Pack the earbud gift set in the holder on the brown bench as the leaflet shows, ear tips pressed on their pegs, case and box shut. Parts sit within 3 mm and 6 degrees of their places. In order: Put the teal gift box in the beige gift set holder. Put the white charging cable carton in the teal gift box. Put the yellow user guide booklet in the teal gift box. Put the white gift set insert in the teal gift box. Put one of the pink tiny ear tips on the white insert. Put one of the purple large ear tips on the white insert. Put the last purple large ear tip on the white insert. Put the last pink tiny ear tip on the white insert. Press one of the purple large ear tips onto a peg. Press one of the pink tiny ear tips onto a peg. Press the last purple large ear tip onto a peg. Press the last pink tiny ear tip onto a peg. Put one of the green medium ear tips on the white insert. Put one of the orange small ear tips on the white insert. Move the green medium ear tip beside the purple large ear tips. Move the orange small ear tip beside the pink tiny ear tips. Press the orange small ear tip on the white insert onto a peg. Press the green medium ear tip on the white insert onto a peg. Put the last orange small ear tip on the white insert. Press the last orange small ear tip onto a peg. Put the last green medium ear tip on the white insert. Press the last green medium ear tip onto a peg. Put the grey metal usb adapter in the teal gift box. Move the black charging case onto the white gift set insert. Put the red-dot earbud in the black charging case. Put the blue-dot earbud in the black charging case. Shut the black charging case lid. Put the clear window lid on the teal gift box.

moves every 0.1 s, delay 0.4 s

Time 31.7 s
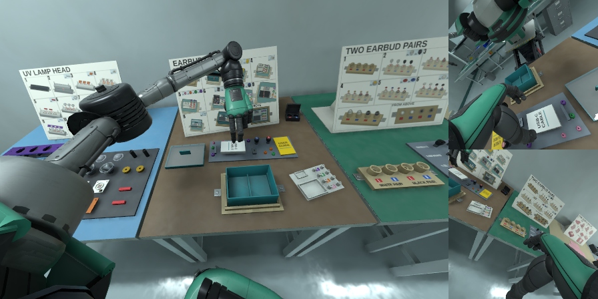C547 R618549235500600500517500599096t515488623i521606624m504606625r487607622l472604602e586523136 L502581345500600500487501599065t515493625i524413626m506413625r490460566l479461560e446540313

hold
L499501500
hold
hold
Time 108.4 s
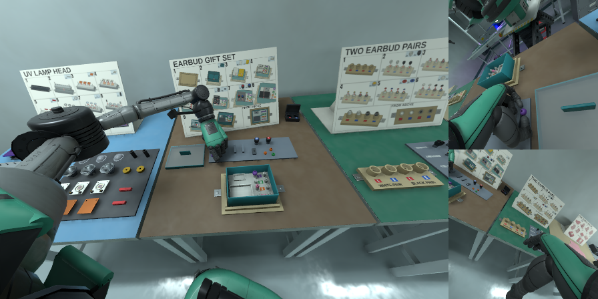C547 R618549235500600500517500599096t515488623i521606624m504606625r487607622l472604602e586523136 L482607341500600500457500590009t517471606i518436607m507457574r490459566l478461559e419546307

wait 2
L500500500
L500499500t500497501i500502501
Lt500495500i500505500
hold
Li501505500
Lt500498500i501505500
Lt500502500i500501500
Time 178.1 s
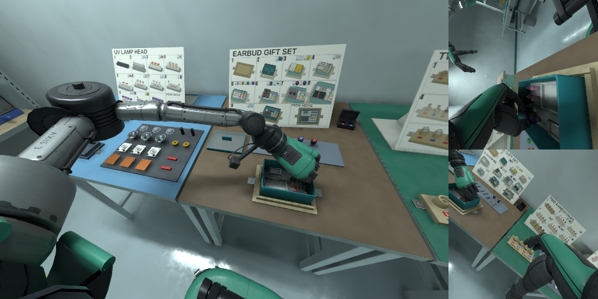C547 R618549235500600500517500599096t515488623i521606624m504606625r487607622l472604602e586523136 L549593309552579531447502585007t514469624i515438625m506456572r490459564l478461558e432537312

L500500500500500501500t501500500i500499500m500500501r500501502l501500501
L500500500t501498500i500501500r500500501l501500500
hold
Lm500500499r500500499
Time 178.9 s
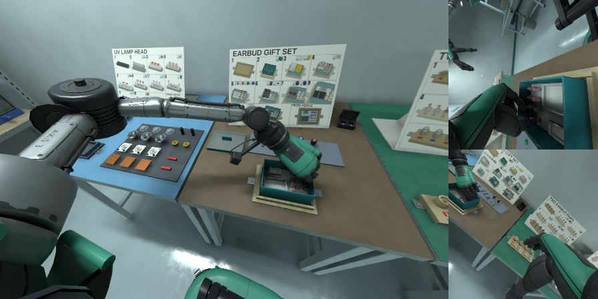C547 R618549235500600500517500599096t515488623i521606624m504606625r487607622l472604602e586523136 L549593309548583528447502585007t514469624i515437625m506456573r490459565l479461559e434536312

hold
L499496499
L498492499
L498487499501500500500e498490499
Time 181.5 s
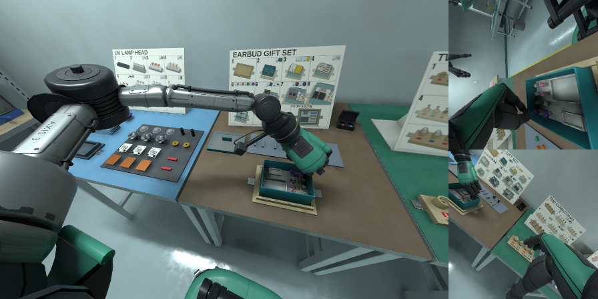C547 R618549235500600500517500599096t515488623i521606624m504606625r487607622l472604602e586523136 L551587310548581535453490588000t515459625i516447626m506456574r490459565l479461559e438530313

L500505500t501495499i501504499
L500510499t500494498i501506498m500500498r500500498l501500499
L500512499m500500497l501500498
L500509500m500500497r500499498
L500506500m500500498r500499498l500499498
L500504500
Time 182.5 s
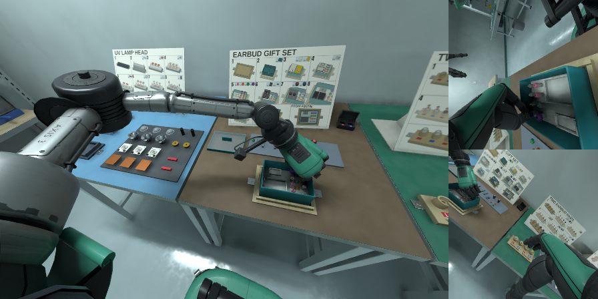C547 R618549235500600500517500599096t515488623i521606624m504606625r487607622l472604602e586523136 L551592310548581535453490588000t514457624i517448625m506456569r490459561l479460555e438533313

L499506500t503491497i502509497e501498500
Lt503492497i501508497m500500501
Lr500500501l500500501
Lt503492498m500500502
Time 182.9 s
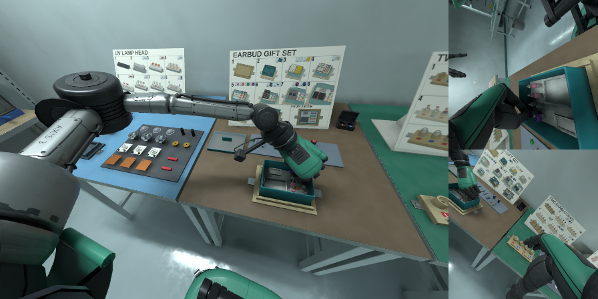C547 R618549235500600500517500599096t515488623i521606624m504606625r487607622l472604602e586523137 L551593310548580535453490588000t513457624i516448626m506456567r490459559l479460554e438533313

Lr500501502
Lm500500501l501500501
L500498501
L500492501500499501500t503495498i501506498m500500502r500500502l501500501
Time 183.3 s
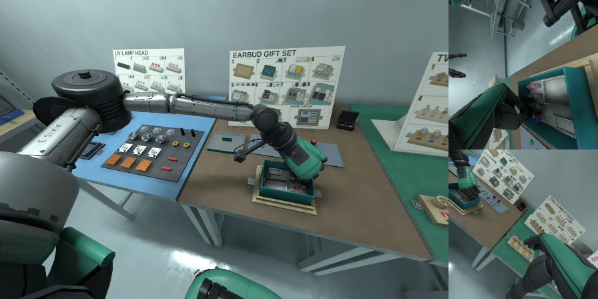C547 R618550235500600500517500599096t515488623i521606624m504606625r487607622l472604602e586523137 L551593310548580535453490588000t512457624i516447626m506456567r490458559l478460554e438533313

L499489500499496502500t502499499i500502499m500500504l500501502
L498489498497492503500t502503500i500498500m500500504r500501503l500501503
L498493497495488505500t501508500i499492500m500500504r500501503
L499496498494485507500t501508500i499493500r500500502l500500502
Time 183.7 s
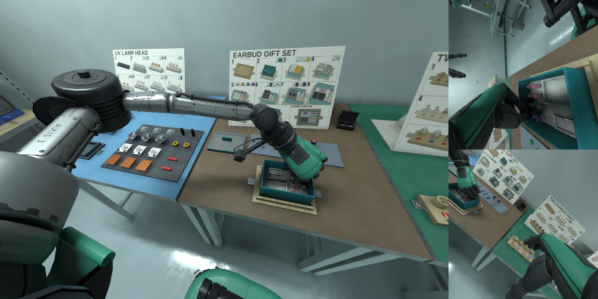C547 R618550235500600500517500599096t515488623i521606624m504606625r487607622l472604602e586523136 L551592310547581535453490588000t513457625i516447626m506456569r490459561l479460555e438532313

L499498498492483508500t501506500r500500502e509480499
L499499498492483507500
L499499498492483506500l501500501
L499498498492483506500
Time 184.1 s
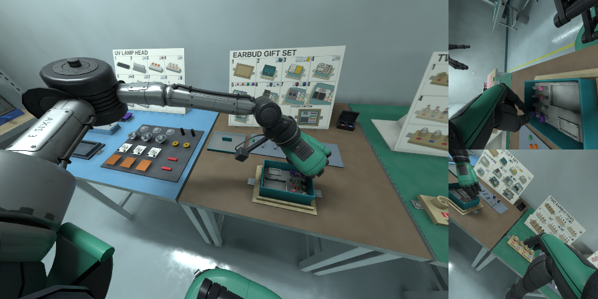C547 R618549235500600500517500599096t515488623i521606624m504606625r487607622l472604602e586523136 L550589309539585537443491582000t514462624i516443626m506456573r490460565l478461558e438528313

L498499498491483505500
L498499499491483505500e505486497
L498499500490483504500
L499498500490483504500
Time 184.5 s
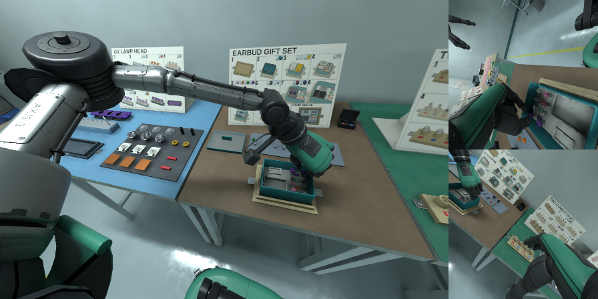C547 R618548235500600500517500599096t515488623i521606624m504606625r487607622l472604602e586523136 L549588308522592534425493566003t515466624i515440626m506456574r490460566l479461559e441520311

L498500499490483503500
L498499499491483502500
L498499499490484502500
L497499499490484502500e500494499
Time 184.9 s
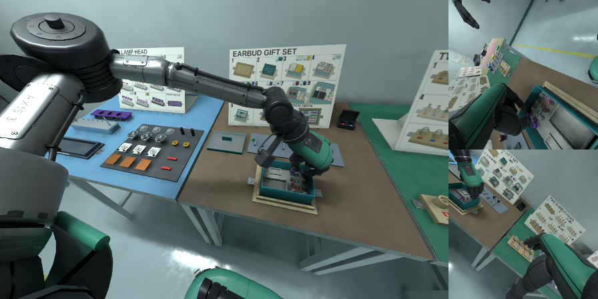C547 R618549235500600500517500599096t515488623i521606624m504606625r487607622l472604602e586523136 L548588307509597525412496547003t515467624i515440626m506456574r490460566l479461560e444515311

L497500500490484501500
L497499500490483500500e497492497
L497500500490483499500
L497499500490484499500
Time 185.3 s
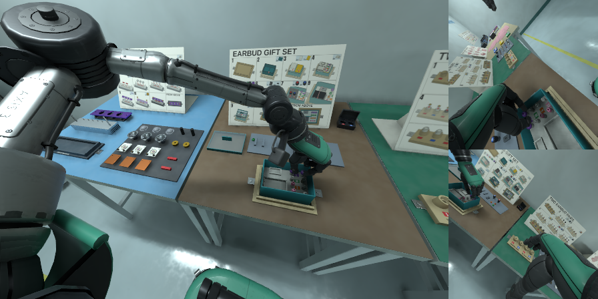C547 R618549235500600500517500599096t515488623i521606624m504606625r487607622l472604602e586523136 L546588307500599510403498523003t515467624i515440626m506456574r490460566l479461560e444513310

L497499500490484498500
L496500499490484498500e495493497
L496500499490484497500e494490496
L496499499490484496500
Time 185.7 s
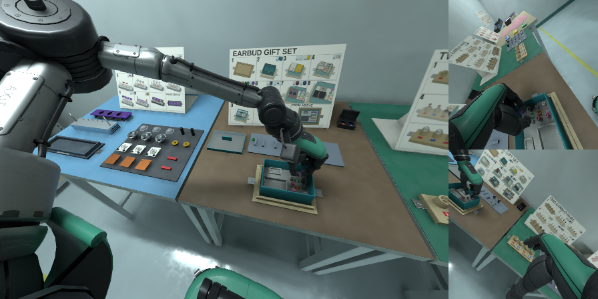C547 R618549235500600500516500599096t515488623i521606624m504606625r487607622l472604602e586523136 L545588306500600498400500502003t515467624i515440626m506456574r490460566l479461560e443510309

L496500499491484496500e493495497
L495500499491484496500e488501499
L495500499491484495500e486505500
L495499499491484494500e484510501
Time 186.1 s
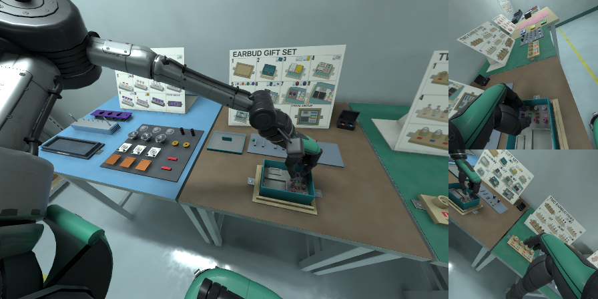C547 R618549235500600500517500599096t515488623i521606624m504606625r487607622l472604602e586523136 L544588305508598482403503476003t515467624i515440626m506456574r490460566l479461560e440507308

L496501498492484494500
L496500498492484494500
L496500497492485493500
L495500498493485493500
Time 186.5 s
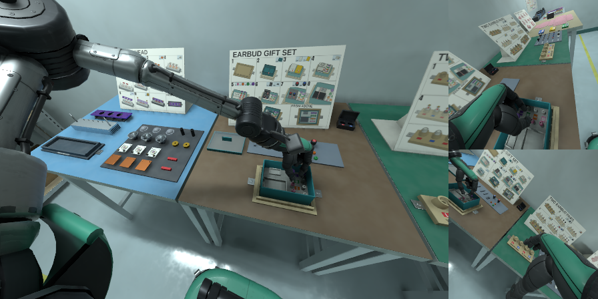C547 R618549235500600500517500599096t515488623i521606624m504606625r487607622l472604602e586523136 L543588305518595474410505457003t515467624i515440626m506456574r490460566l479461560e436508307

L495500498494484492500
L495500498494484492500
L496500498494486492500
L497500499496488493500e488520498
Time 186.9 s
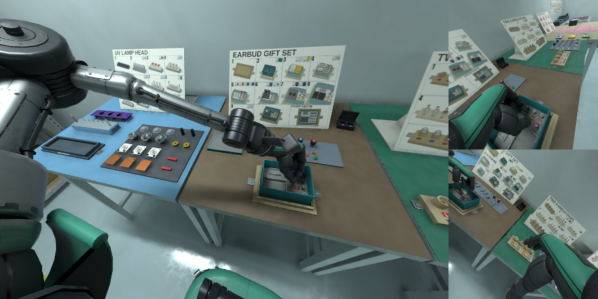C547 R618549235500600500517500599096t515488623i521606624m504606625r487607622l472604602e586523136 L542588304535589469424508436003t515467624i515440626m506456574r490460566l479461560e427519309

L497500499497490495500
L498500499498493496500
hold
hold
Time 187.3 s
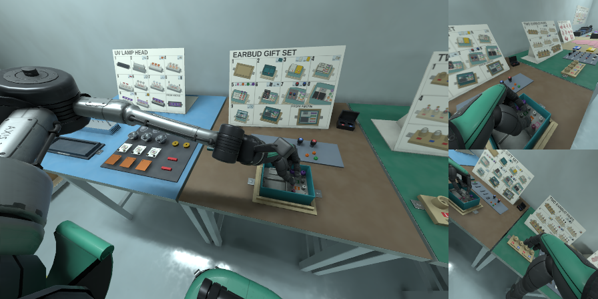C547 R618549235500600500517500599096t515488623i521606624m504606625r487607622l472604602e586523136 L540588303548582471438509422004t515467624i515440626m506456574r490460566l479461560e421529308

hold
hold
hold
hold
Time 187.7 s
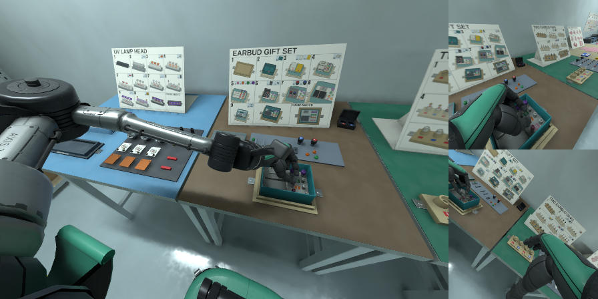C547 R618549235500600500517500599096t515488623i521606624m504606625r487607622l472604602e586523136 L540587303555579474445511417004t515467624i515440626m506456574r490460566l479461560e418533307

hold
L501505500
L501511500
L501513500
L500512500
L500510500
L500508500
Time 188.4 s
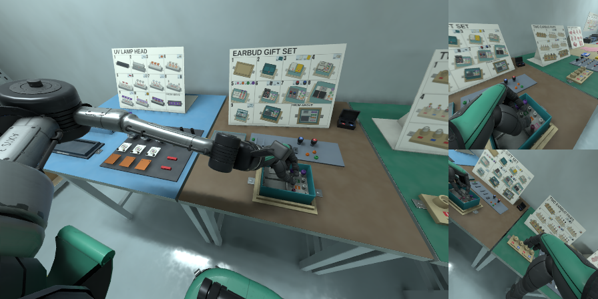C547 R618549235500600500517500599096t515488623i521606624m504606625r487607622l472604602e586523136 L540589303555579473444510418004t515467624i515440626m506456574r490460566l479461560e419534307

L500505500
Lt500501500
hold
Lt500498500i501503500
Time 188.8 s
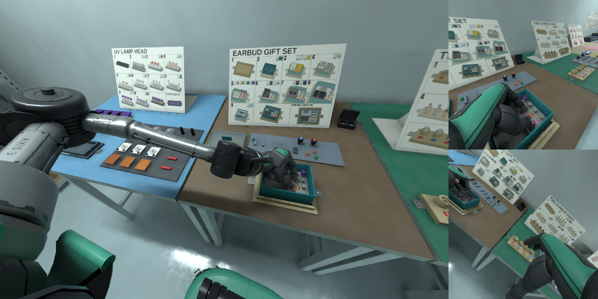C547 R618549235500600500517500599096t515488623i521606624m504606625r487607622l472604602e586523136 L540594303555579473444510418003t515466624i515440626m506456574r490460566l479461560e419537308

Lt500496500i501505500
Li501506500
Lt500499500i500503500
Li500502499r500500499l500500499
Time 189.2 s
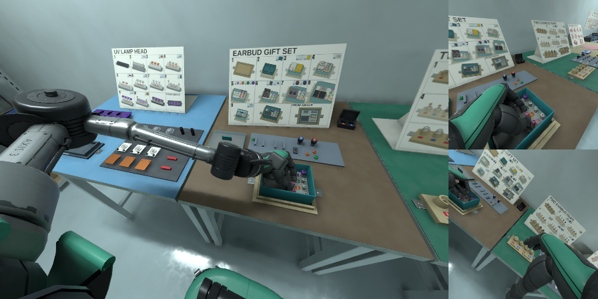C547 R618549235500600500517500599096t515488623i521606624m504606625r487607622l472604602e586523136 L540594303555579473444511418003t515466624i516440626m506456574r490460566l479461560e419538308

Li500501499m500500499
hold
Lr500500499
Lm500500499
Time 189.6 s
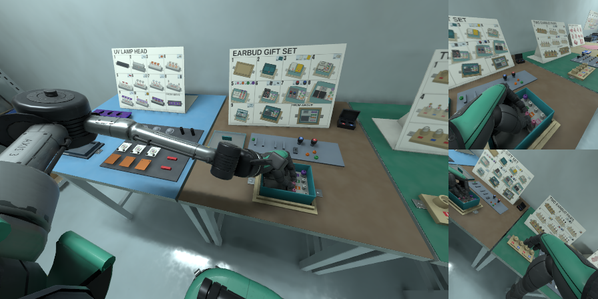C547 R618549235500600500517500599096t515488623i521606624m504606625r487607622l472604602e586523136 L540594303555579473444511418000t515465625i516443626m506456574r490460566l479461560e419538308

L500499500
L500496500
L500492500l500500499
L502489499500503500500
L504489498500507500500
L506493496500511500500
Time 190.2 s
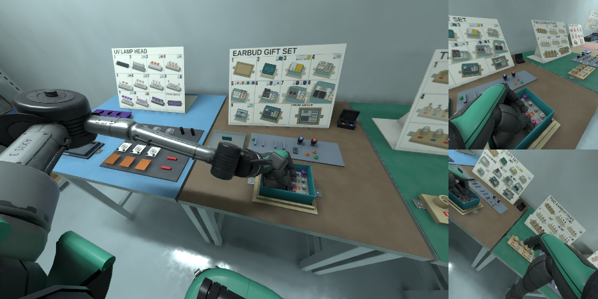C547 R618549235500600500517500599096t515488623i521606624m504606625r487607622l472604602e586523136 L540594303555579473444510417000t515465625i516443626m506456573r490460565l479461559e419537308

L508497494500515500500e511479503
L509499493500518500500e517471504
L510498493500519500500
L509499493500518500500
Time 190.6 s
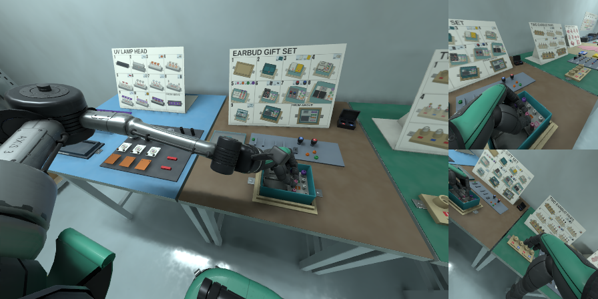C547 R618549235500600500517500599096t515488623i521606624m504606625r487607622l472604602e586523136 L541590302553580470439510421000t515465625i516443626m506456572r490460565l478461558e420533308

L508499495500515500500
L505501497500510500500
L502503498500506500500
hold
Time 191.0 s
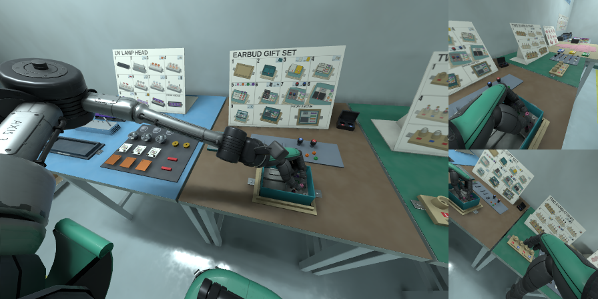C547 R618549235500600500517500599096t515488623i521606624m504606625r487607622l472604602e586523136 L544591299545580459424510436000t515465625i516443626m506456572r490460565l478461558e426525310

L500501500500501500500
hold
hold
hold
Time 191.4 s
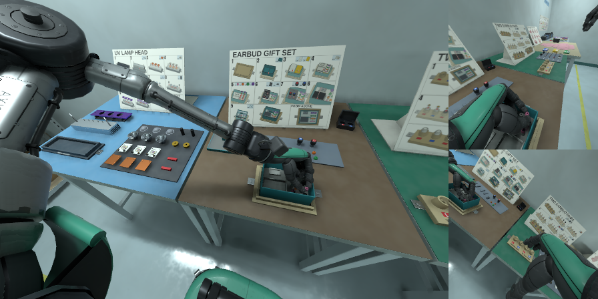C547 R618549235500600500517500599096t515488623i521606624m504606625r487607622l472604602e586523136 L546591297538580452414510450000t515465625i516443626m506456572r490460565l478461558e437511309

hold
hold
L500502498500498500500
L500504497500496500500
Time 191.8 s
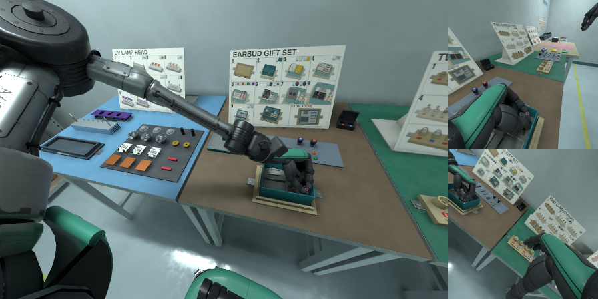C547 R618549235500600500517500599096t515488623i521606624m504606625r487607622l472604602e586523136 L547591297537580452414510450000t515465625i516443626m506456572r490460565l478461558e437511309

L500505497500496500500
L500504498500496500500
L500503499
L500503500
L501503500
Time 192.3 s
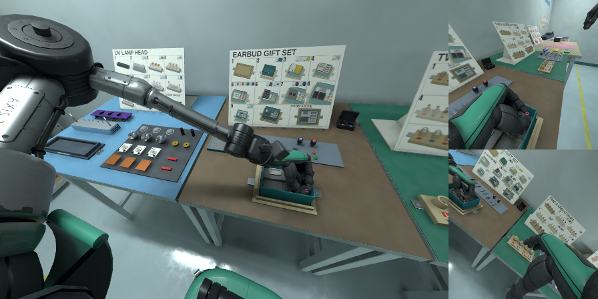C547 R618549235500600500517500599096t515488623i521606624m504606625r487607622l472604602e586523136 L547593297539580454416510447000t515465625i516443626m506456572r490460565l478461558e434518310

hold
Lt500498500i500502500
hold
hold
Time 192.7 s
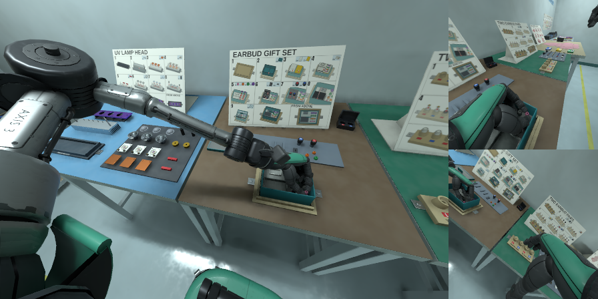C547 R618549235500600500517500599096t515488623i521606624m504606625r487607622l472604602e586523136 L547594297540580455417510445000t515465624i516443626m506456572r490460565l478461558e432522311

hold
L500501500t500499499
Lt500499500i500501500
Lt500501500i500499500
Lt500502500i500498500
Lt500502500i500498500
Lt500503500i499497500
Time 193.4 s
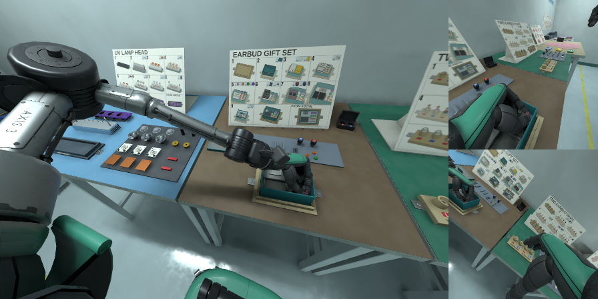C547 R618549235500600500517500599096t515488623i521606624m504606625r487607622l472604602e586523136 L547595297540580455417510445000t515464624i516444626m506456572r490460565l478461558e432523311

Lt500503500i499496500
Lt500503500i499496500
Lt500503500i499496500
Lt500503500i499496500
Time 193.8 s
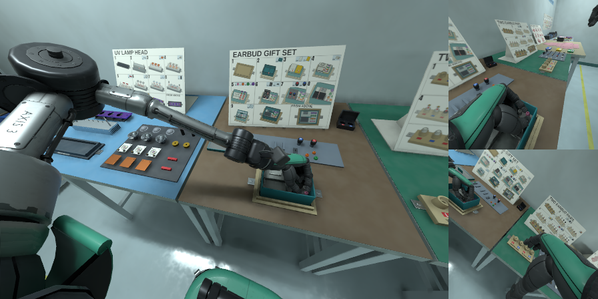C547 R618549235500600500517500599096t515488623i521606624m504606625r487607622l472604602e586523136 L547595297540580455417510445002t515466625i516443626m506456572r490460565l478461558e432523311

Lt500504501i499495501
Lt501504501
L499500500t501499500i500498500m500500501r500500501l501500502
L499500501t501498500i500501500l501500501
L499499502i500501500
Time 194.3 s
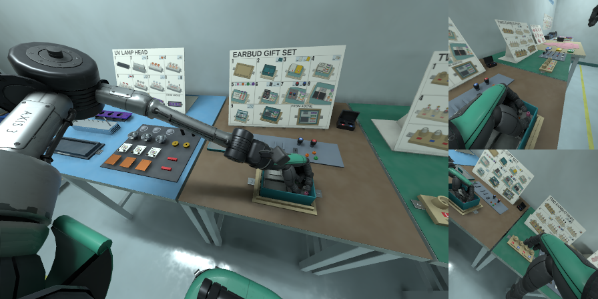C547 R618549235500600500517500599096t515488623i521606624m504606625r487607622l472604602e586523136 L547595297540580455417510445004t515468624i516441625m506456572r490460565l478461558e432523311

L499499502502499501500t499500500i500500501m500500501r500500501l500500501
L499499502504499502500t500501500i500499500
L499498501504499503500
L499498501504499502500
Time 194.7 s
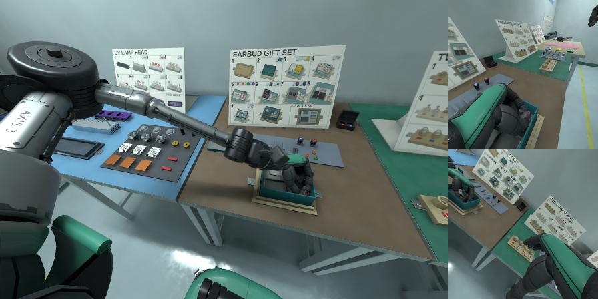C547 R618549235500600500517500599096t515488623i521606624m504606625r487607622l472604602e586523136 L547595297540580454417510445004t515467624i516440625m506456573r490460565l479461559e432523311

hold
L499500500501500501500
hold
hold
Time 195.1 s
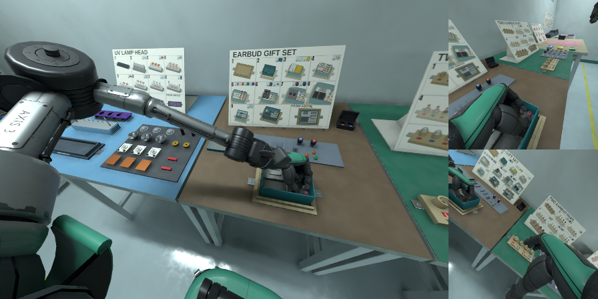C547 R618549235500600500517500599096t515488623i521606624m504606625r487607622l472604602e586523136 L546594298538583459417510444004t515467624i516440625m506456574r490460566l479461560e431522311

hold
L499495501
L499491502i499499501
L499486502499502498500
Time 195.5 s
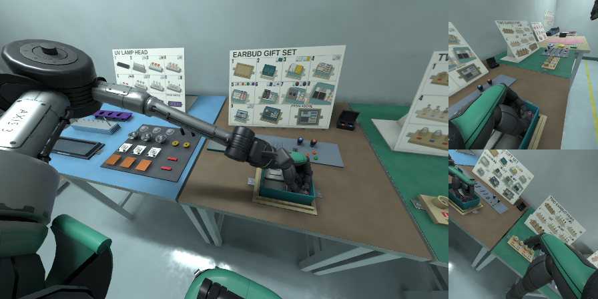C547 R618549235500600500517500599096t515488623i521606624m504606625r487607622l472604602e586523136 L546594298537584460418510444004t515467624i516440625m506456574r490460566l479461560e432522311

L499486499498504497500
L501489497497506495500
L504494495496508494500
L504497496496507495500
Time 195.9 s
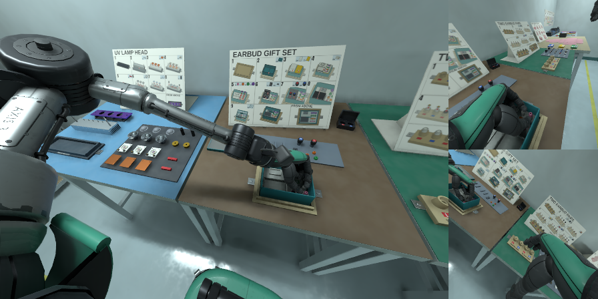C547 R618549235500600500517500599096t515488623i521606624m504606625r487607622l472604602e586523136 L546592298538584460418510444004t515467624i515439626m506456574r490460566l479461560e432518310

L503498497497505496500
hold
hold
hold
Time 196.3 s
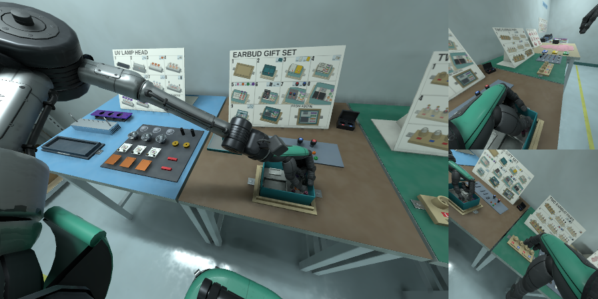C547 R618549235500600500517500599096t515488623i521606624m504606625r487607622l472604602e586523136 L547588297539579453414514452004t515467624i515439626m506456574r490460566l479461560e436510308

Lt500495500i501508499
hold
Lt500495500i501507500
Lt500496500i501504500
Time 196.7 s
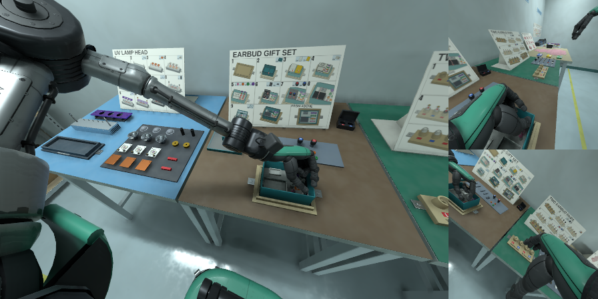C547 R618549235500600500517500599096t515488623i521606624m504606625r487607622l472604602e586523136 L547587296540577450413516454004t515467624i515439626m506456574r490460566l479461560e437509308

Lt499496500
Lt499496500
Lt500498499i500503499r500500499l500500499
Lm500501499
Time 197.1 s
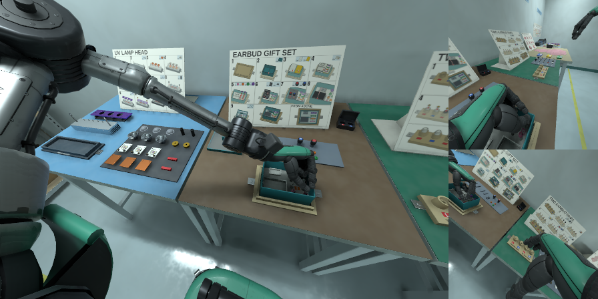C547 R618549235500600500517500599096t515488623i521606624m504606625r487607622l472604602e586523136 L547587296540577450413516454000t516462624i516447626m506456574r490460566l479461560e437509308

Lr500500498
Lm500500499l500500499
Lm500500499
L500503500500501500500t500495499i501506498m500500498r500499499l501500499
L500508499m500500497r500499498l501500498
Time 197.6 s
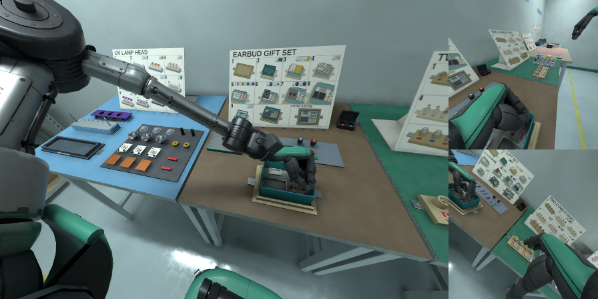C547 R618549235500600500517500599096t515488623i521606624m504606625r487607622l472604602e586523136 L547587296540577450413516454000t515461624i517448626m506457573r490460565l478461559e437509308

L500512499500501500500m500500497r500499498
L500512500r500500498l500499498
L500509501m500500498r500500498
L500506500
L500504500l500500499
